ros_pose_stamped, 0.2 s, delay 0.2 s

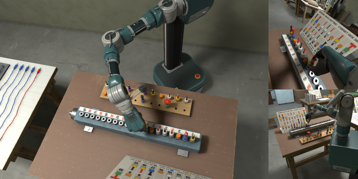R 495 -586 934, 5 22 -97, 98 -18 1, 5, tips 18 34 124, 16 62 125, 7 45 63, -10 42 56, -22 42 51. Base. Camera 808 -673 1874, -47 13 -87, 49 86 -13
pose: {position: {x: 0.4946, y: -0.5864, z: 0.9345}, orientation: {x: -0.763, y: -0.637, z: -0.090, w: 0.071}}
gripper: {position: 0.0046}
thumb: {thumb_x: 0.0183, thumb_y: 0.0339, thumb_z: 0.1239}
index: {index_x: 0.0161, index_y: 0.0623, index_z: 0.1251}
middle: {middle_x: 0.0067, middle_y: 0.0447, middle_z: 0.0625}
ring: {ring_x: -0.0098, ring_y: 0.0424, ring_z: 0.0560}
little: {little_x: -0.0221, little_y: 0.0419, little_z: 0.0505}
base: {forward: 0.0000, left: 0.0000, turn_left: 0.000}

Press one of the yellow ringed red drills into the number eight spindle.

pose: {position: {x: 0.4920, y: -0.5879, z: 0.9312}, orientation: {x: -0.763, y: -0.640, z: -0.085, w: 0.040}}
gripper: {position: 0.0000}
thumb: {thumb_x: 0.0179, thumb_y: 0.0593, thumb_z: 0.1129}
index: {index_x: 0.0202, index_y: 0.0364, index_z: 0.1132}
middle: {middle_x: 0.0067, middle_y: 0.0448, middle_z: 0.0625}
ring: {ring_x: -0.0099, ring_y: 0.0426, ring_z: 0.0559}
little: {little_x: -0.0218, little_y: 0.0420, little_z: 0.0504}
